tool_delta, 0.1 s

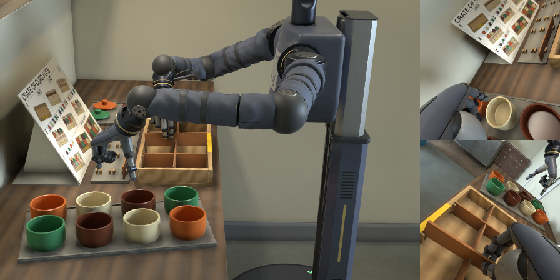R -115 686 1768, 3 100 -6, 0 -6 -100, 0, tips 15 39 124, 23 53 125, 6 54 125, -11 43 56, -22 42 50. L -215 610 1336, 0 100 0, 83 0 -56, 66, tips 15 9 124, 15 -102 125, 7 -43 74, -10 -40 66, -21 -39 60. Base. Camera 762, 1 37 93, 100 -2 0

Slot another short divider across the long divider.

R500500502t501511496i499493498m499495497r500500500l501499501 L500500500500500500499t500500500i500500500m499500499l500500499 B500500500
